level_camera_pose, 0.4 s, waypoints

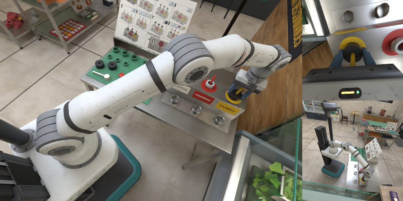R 449 536 382, 0 100 0, -85 0 52, 50. Base. Camera 687, 7 85 52, 100 -9 0
R612634345500600500415500552050 B500500500

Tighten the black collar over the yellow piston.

R612634345500600500415500552063
